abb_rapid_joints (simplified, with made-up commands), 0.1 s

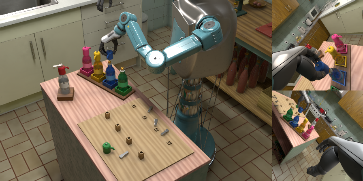R joints 52 73 -26 94 96 -80 -25, 462 -418 1164, 0 0 -100, 76 65 0, 67, tips 15 5 124, 21 88 125, 4 87 125. L joints 72 13 -61 100 35 -102 63, 512 21 1112, -1 0 -100, -100 4 1, 30, tips 15 -22 124, 24 -67 126, 7 -67 125. Torso joints 396. Base. Camera 701 1539 2098, -17 -75 -63, -98 22 0
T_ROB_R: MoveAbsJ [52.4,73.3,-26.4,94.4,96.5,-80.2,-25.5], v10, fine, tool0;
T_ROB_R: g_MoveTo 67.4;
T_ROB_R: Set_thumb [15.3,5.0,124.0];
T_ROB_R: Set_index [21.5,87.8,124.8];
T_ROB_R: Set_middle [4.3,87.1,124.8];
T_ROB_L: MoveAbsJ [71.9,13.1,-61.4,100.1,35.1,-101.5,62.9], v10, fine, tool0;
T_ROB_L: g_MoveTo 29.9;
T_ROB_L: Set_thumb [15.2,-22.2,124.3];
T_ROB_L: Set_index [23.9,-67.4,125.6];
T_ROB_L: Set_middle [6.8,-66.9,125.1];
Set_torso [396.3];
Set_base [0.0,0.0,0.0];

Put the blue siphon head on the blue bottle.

T_ROB_R: g_MoveTo 67.3;
T_ROB_R: Set_thumb [15.2,5.4,124.0];
T_ROB_R: Set_index [21.4,88.5,125.2];
T_ROB_R: Set_middle [4.4,87.3,124.8];
T_ROB_L: MoveAbsJ [71.8,13.3,-61.5,100.1,35.0,-101.2,62.8], v10, fine, tool0;
T_ROB_L: g_MoveTo 15.1;
T_ROB_L: Set_thumb [15.9,-31.9,122.6];
T_ROB_L: Set_index [22.9,-60.5,123.9];
T_ROB_L: Set_middle [6.6,-64.8,124.3];
